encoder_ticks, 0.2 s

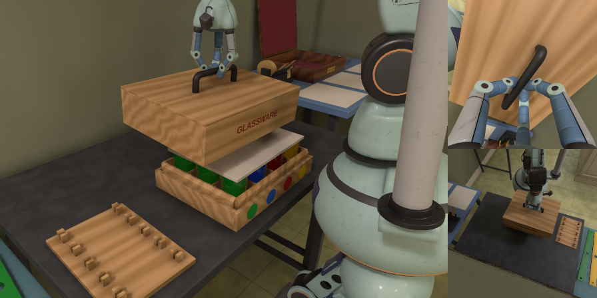R joints -7 -4 123 -1 54 21, 334 44 284, 1 0 -100, 97 -23 1, 6, tips 0 -16 146, 5 6 142, -6 7 142. Torso joints 289. Base. Camera -26 707 482, 40 -79 -46, -89 -46 3
1963,1998,3452,2038,2659,2287,6,0,-16,146,5,6,142,-6,7,142,289,0,0,2048

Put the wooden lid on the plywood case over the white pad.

2001,1942,3520,2039,2652,2246,3,0,5,134,-11,-6,129,10,-6,129,289,0,0,2048
